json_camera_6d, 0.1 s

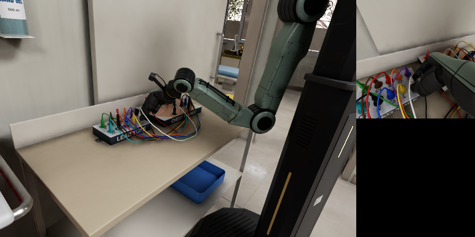R -152 -14 903, -61 76 21, -15 -37 92, 1, tips 17 41 148, 25 69 151, 8 54 76, -13 52 68. Base. Camera 424, 9 -91 -40
{"arm": {"position": [-0.152, -0.014, 0.903], "rotation": [-0.778, -0.528, -0.340, -0.148, -0.372, 0.917], "gripper": 0.001, "thumb": [0.017, 0.041, 0.148], "index": [0.025, 0.069, 0.151], "middle": [0.008, 0.054, 0.076], "ring": [-0.013, 0.052, 0.068]}, "base": [0.000, 0.000, 0.000]}

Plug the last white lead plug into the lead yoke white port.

{"arm": {"position": [-0.154, -0.015, 0.902], "rotation": [-0.765, -0.527, -0.370, -0.168, -0.391, 0.905], "gripper": 0.002, "thumb": [0.018, 0.040, 0.148], "index": [0.024, 0.070, 0.151], "middle": [0.008, 0.054, 0.077], "ring": [-0.013, 0.051, 0.068]}, "base": [0.000, 0.000, 0.000]}
